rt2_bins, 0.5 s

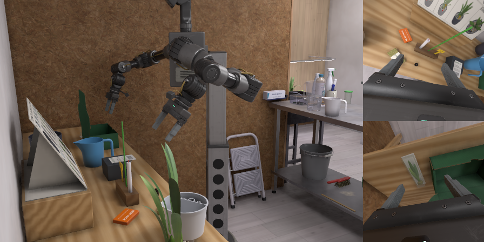R 562 -291 165, 32 16 -93, -44 90 0, 102. L 141 649 274, 59 16 -79, 52 -83 22, 97. Base. Camera 35 1928 624, 2 -97 -23, -100 -2 -2

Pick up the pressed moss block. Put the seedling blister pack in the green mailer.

0 195 120 91 129 127 137 27 117 160 76 128 152 195 30 128 128 128
